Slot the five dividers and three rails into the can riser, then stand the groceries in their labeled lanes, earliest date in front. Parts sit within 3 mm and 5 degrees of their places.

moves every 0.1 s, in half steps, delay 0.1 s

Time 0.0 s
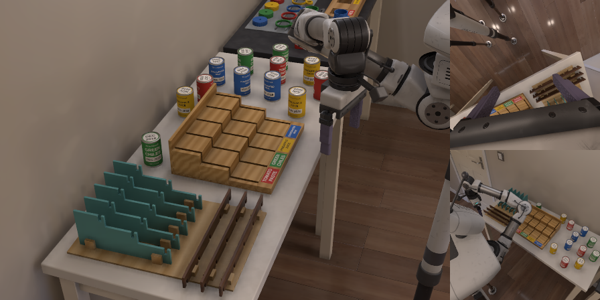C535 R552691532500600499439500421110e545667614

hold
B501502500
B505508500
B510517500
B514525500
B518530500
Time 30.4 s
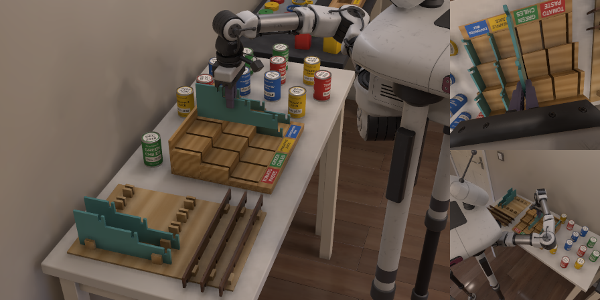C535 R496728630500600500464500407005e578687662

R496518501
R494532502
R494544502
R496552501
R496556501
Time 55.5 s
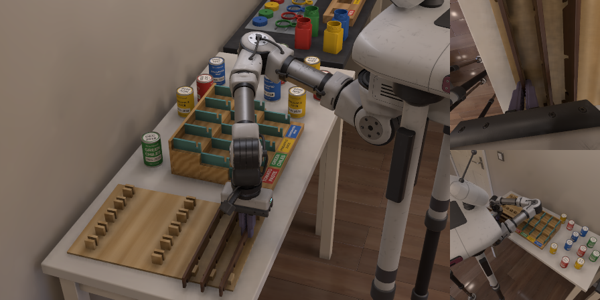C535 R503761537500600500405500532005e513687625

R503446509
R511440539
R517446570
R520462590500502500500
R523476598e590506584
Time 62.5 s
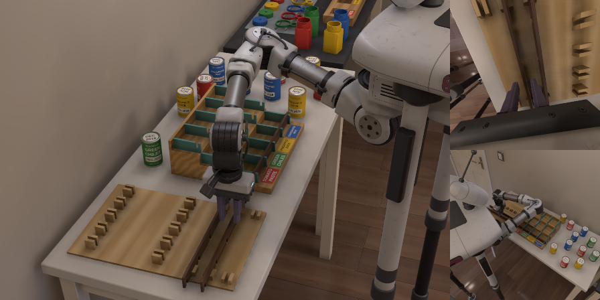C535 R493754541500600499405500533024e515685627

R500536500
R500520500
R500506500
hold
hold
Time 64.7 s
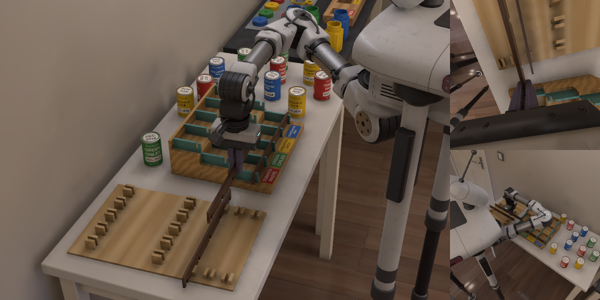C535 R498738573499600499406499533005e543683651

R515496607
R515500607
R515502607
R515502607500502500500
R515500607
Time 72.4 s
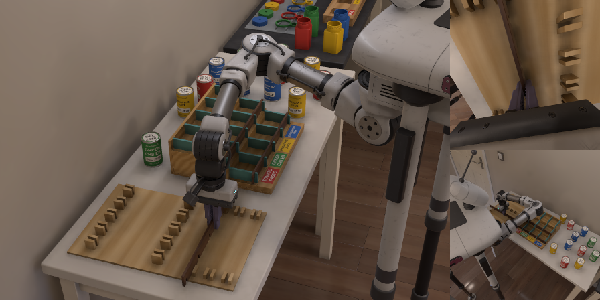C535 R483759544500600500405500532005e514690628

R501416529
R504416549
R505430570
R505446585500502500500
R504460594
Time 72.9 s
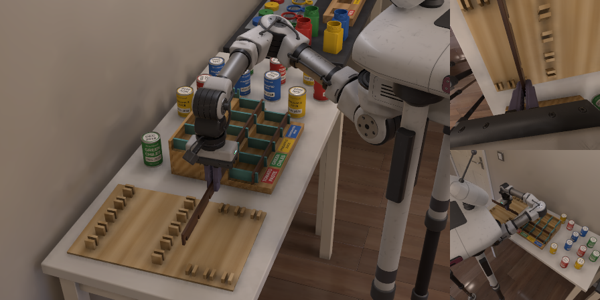C535 R484739557499600500405499533005e524680636

R506472599
R507480601
R505488602
R505492604501502497500e568522545
R505496604e568522540
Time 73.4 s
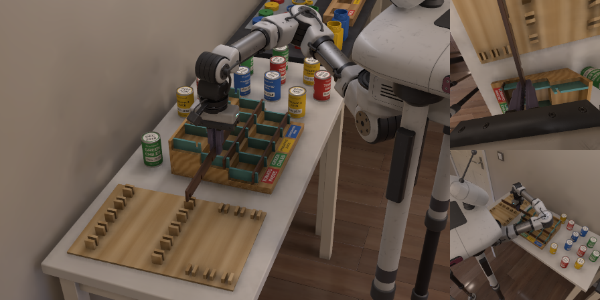C535 R486732582499600499406499533005e544681651

R505500604500502500500
R505500604
R505500604
R505500604502502499500
R505500604
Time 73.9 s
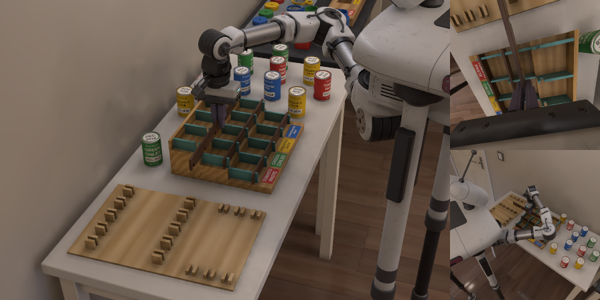C535 R488732613500600499406500535005e562686659

R505500602
R504500598
R505500585
R505498564
R501498540
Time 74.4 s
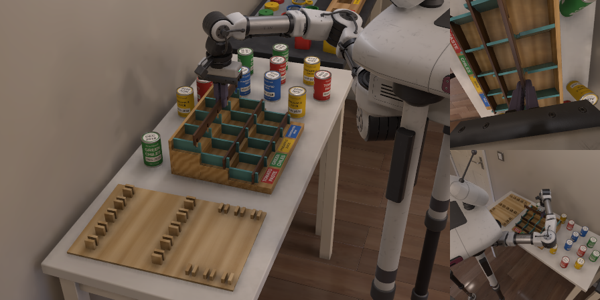C535 R490732639500600500407500536005e574689662

R499500517
hold
hold
hold
R500510500501502502500
R502520499
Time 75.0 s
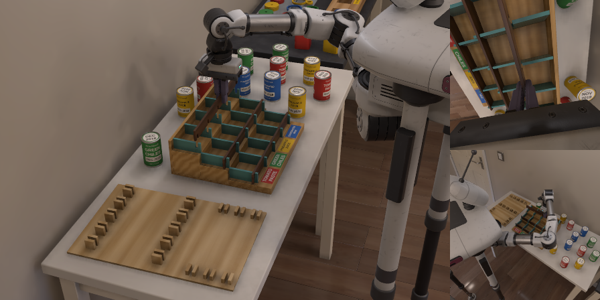C535 R490732642500600500407500536005e575689663

R502524499
R500524500
R497526499
R499526498
R500524500
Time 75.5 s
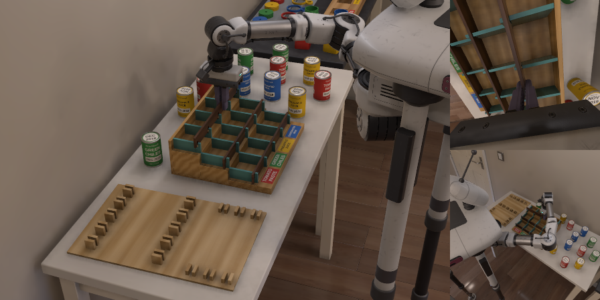C535 R490738642499600501407499536005e576693663

R500522500
R500512500
hold
hold
R500500500498500501540
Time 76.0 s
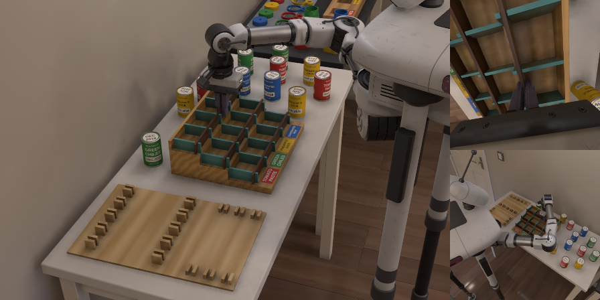C535 R490743642499600501407499536005e576695663

R500500500498500501540
R500502500500500500540
R500502500500500500540
R500500500500500500540
R500500500500500500536
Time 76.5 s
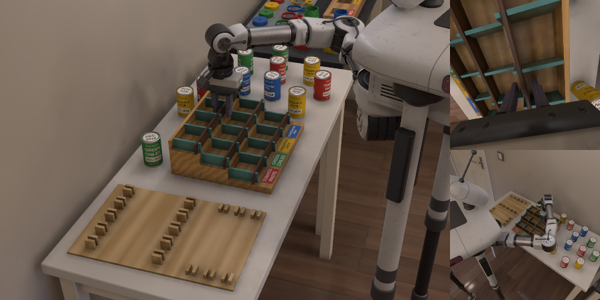C535 R490743642499600500407499536035e577695664

hold
hold
hold
hold
R503486501
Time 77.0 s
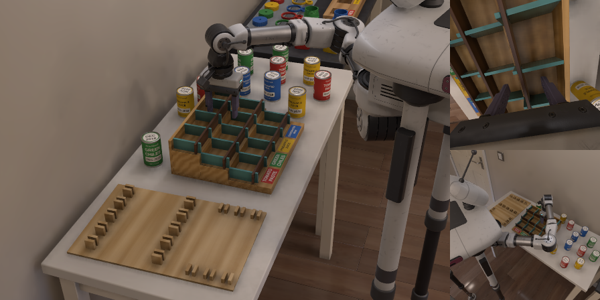C535 R490743642499600500407499536064e577695663

R505460503
R519442513500496500500
R541438526500488500500e546448493
R560446541500482500500e567452492
R573460547500478500500
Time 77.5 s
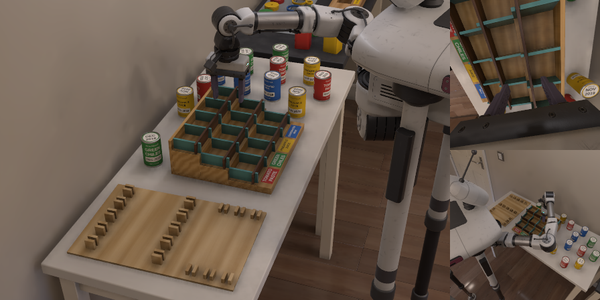C535 R496730647499600501405499531064e582688663

R577476552500474500500e583486491
R580488555499470498500e585478484
R582494555499470498500
R581500553499470498500e575508485
R582504555499470498500e576492476
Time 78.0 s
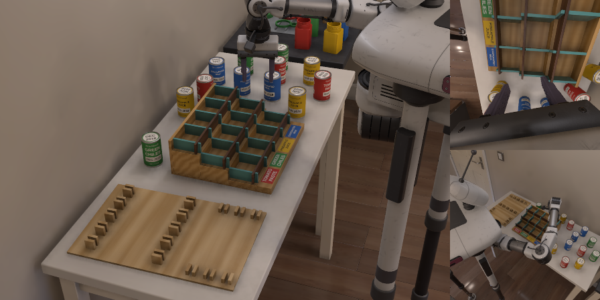C535 R518726661499600500400499505064e604683660

R582504555500470500500e575492473
R579506552500474500500
R574514549500476500500
R558520542500482500500
R539526527501488497500
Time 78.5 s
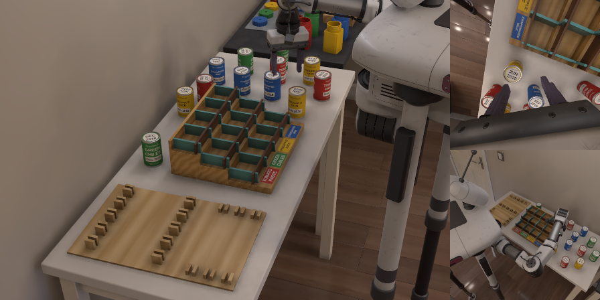C535 R537727673499600500402499482064e624686653

R519522513
R506512504
R501502502500500500500
R500500500
hold
B500498500
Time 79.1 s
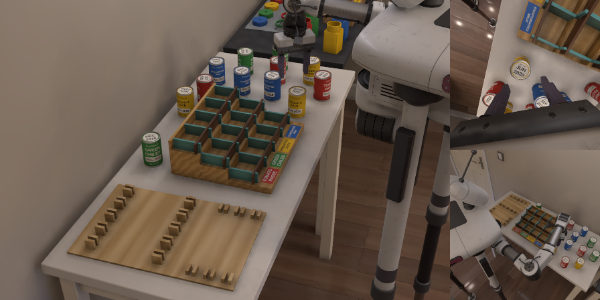C535 R543732677500600500403500476064e628689652

B501494500
B503487500
B505480500
B507474501
B508470501
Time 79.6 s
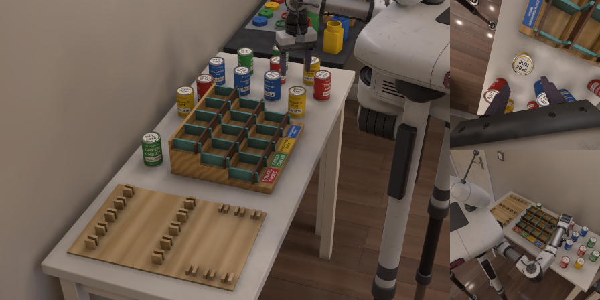C535 R545732681500600500403500476064e630689657

B509466501
B509463501
B509461501
B510460500
B510460500
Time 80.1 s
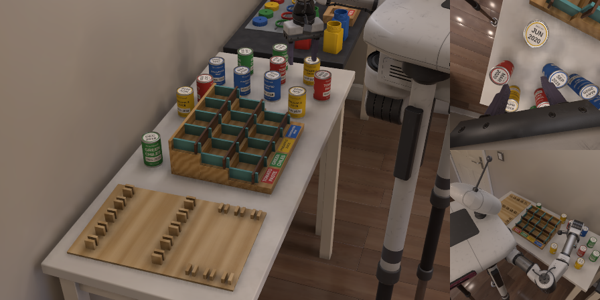C535 R552732700500600500403500476064e637689675

B510462501
B509465501
B508469501
B506473500
B505478500
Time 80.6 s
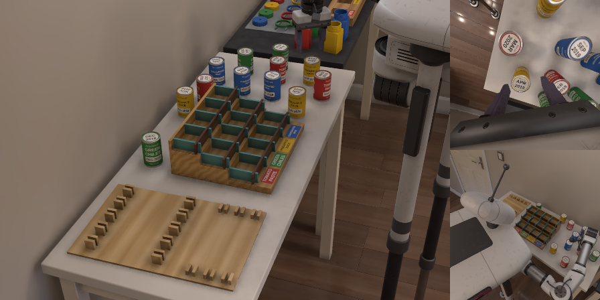C535 R560732719500600500403500476064e645689694

B504485500
B502492501
hold
hold
hold
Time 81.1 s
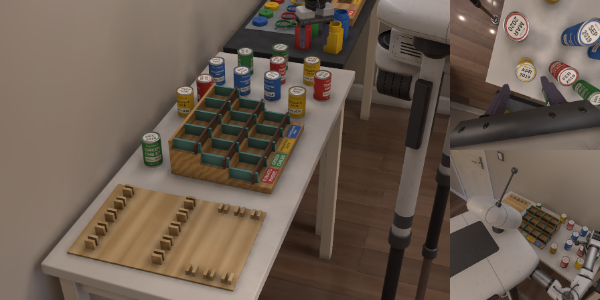C535 R563732725500600500403500475064e648689701

hold
R499524496
R497548491
R497562492
R497564497
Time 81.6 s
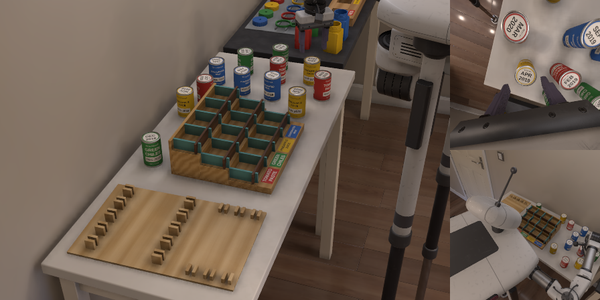C535 R563735724500600500403500475064e648691701

R499554498
R499540498
R500522500
hold
R500500500
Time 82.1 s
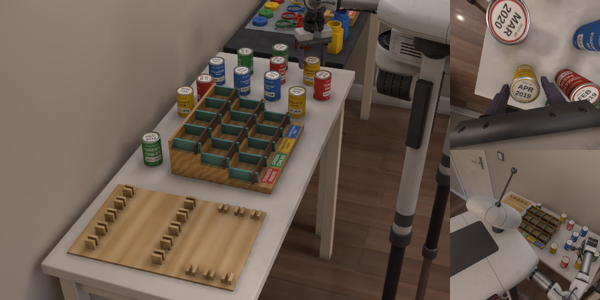C535 R562749723500600500403500475064e649698701

hold
R500500500500502500460
R500500500500502500460
R500500500500500500460
R500500500500500500460
R500500500500500500490
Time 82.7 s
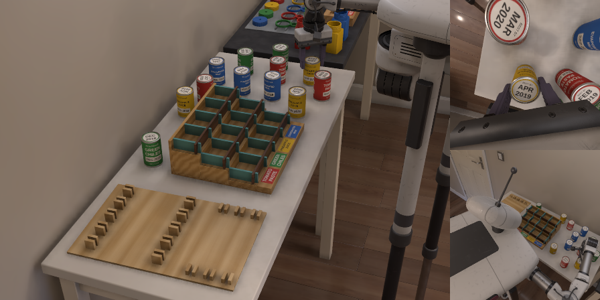C535 R562749724500600500403500476053e649698701

R500500500500500500490
R500494500500500500490
R499470498
R498442494
R490422482500498500500
R482414466500494500500
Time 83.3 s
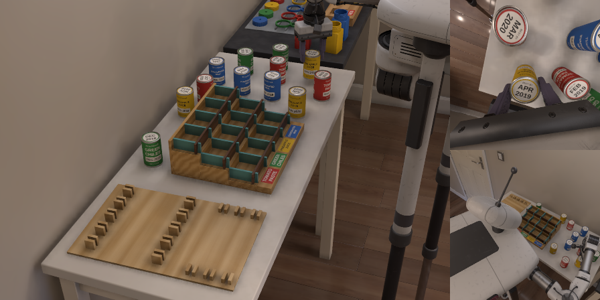C535 R562741723500600500403500476053e649694701

R474422446500492500500
R467436431500490500500
R461450420500488500500
R459462413498486501500
R458474411498486501500
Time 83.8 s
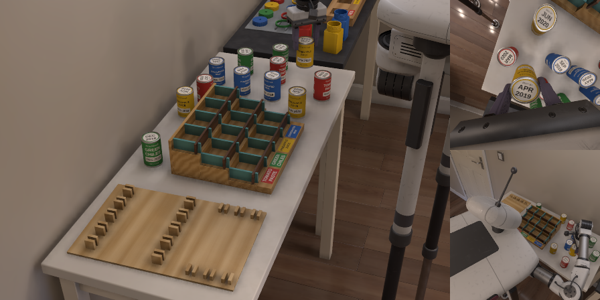C535 R553723705500600501406500467053e642684702

R457482409500484500500
R455488407500484500500
R455492407500484500500
R455496409498484501500e433474507
R455500409498482501500
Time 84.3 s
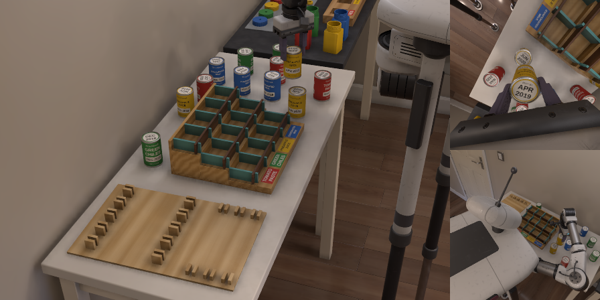C535 R541719680500600501412500453053e627677705

R457502407500482500500
R457502407500484500500
R455504409498484501500
R455508409498484501500e397508500
R457514409500486500500e391514496
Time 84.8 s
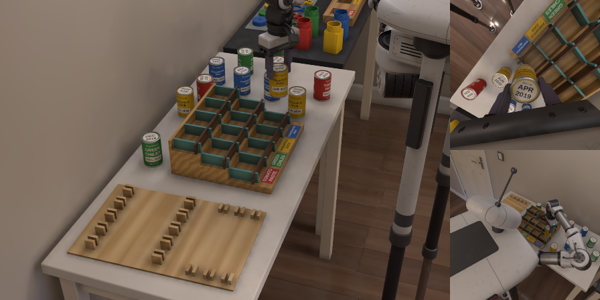C535 R529720655500600500420500440053e605671706

R456522411500486500500
R460530418498488501500
R467538431499490503500e413532486
R479544456e435546494
R489542480500498500500
